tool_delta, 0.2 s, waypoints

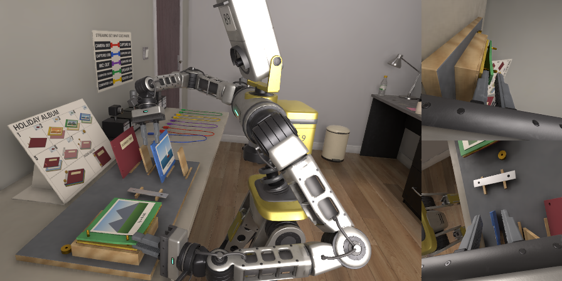R -201 366 984, 17 88 -44, -96 24 13, 35. L -155 470 569, -93 -1 36, 1 -100 0, 13. Base. Camera 545, 1 34 94, 100 -4 0

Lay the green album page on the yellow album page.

R494501515501500501500 L497500487500500500501 B500500500
